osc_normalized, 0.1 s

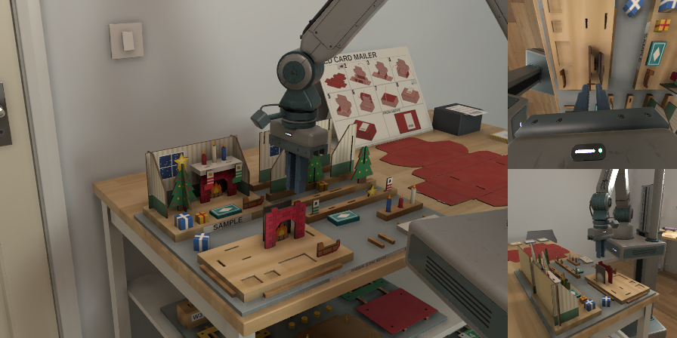R 339 362 141, 0 0 -100, 92 40 0, 13. Camera -577 711 549, 90 -26 -36, -27 -96 1

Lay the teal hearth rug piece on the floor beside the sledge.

[0.018, -0.030, -0.011, -0.001, 0.000, 0.103, 0.77]
